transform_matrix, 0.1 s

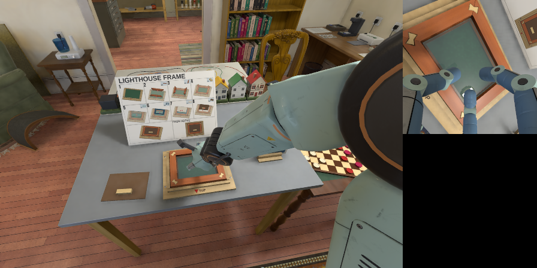R 437 143 117, 49 16 -86, 50 -86 12, 29, tips 0 -22 147, 20 11 146, -19 12 146. Base. Camera 53 197 659, 69 -11 -72, -17 -99 0
matrix: 0.716 0.496 0.491 0.437 0.484 -0.860 0.163 0.143 0.503 0.121 -0.856 0.117; gripper: 0.029; thumb: 0.000 -0.022 0.147; index: 0.020 0.011 0.146; middle: -0.019 0.012 0.146
base: 0.000 0.000 0.000

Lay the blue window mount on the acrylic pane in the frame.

matrix: 0.683 0.507 0.526 0.445 0.462 -0.857 0.226 0.134 0.566 0.089 -0.820 0.132; gripper: 0.030; thumb: 0.000 -0.023 0.146; index: 0.020 0.011 0.147; middle: -0.019 0.011 0.146
